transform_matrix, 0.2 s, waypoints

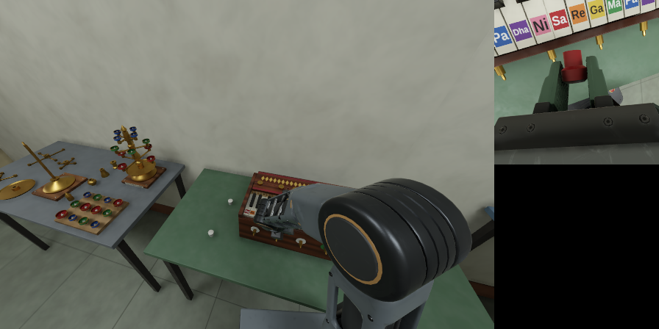R 406 54 204, 33 -38 -86, -31 -91 28, 25. Base. Camera 26 170 792, 78 4 -62, 5 -100 0
matrix: 0.890 -0.313 0.331 0.406 -0.177 -0.907 -0.382 0.054 0.420 0.282 -0.863 0.204; gripper: 0.025
base: 0.000 0.000 0.000

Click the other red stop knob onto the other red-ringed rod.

matrix: 0.880 -0.195 0.432 0.377 0.098 -0.817 -0.569 0.071 0.464 0.543 -0.700 0.163; gripper: 0.000
